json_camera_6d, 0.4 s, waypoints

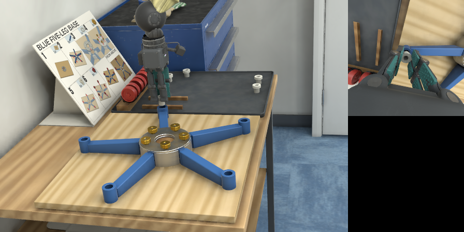R -40 -67 1491, 11 90 42, -25 43 -86, 22. Base. Camera 657, -10 -90 -42
{"arm": {"position": [-0.040, -0.067, 1.491], "rotation": [0.961, 0.015, -0.275, -0.254, 0.433, -0.865], "gripper": 0.022}, "base": [0.000, 0.000, 0.000]}

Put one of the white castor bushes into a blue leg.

{"arm": {"position": [-0.039, -0.059, 1.494], "rotation": [0.961, 0.015, -0.275, -0.254, 0.432, -0.865], "gripper": 0.000}, "base": [0.000, 0.000, 0.000]}
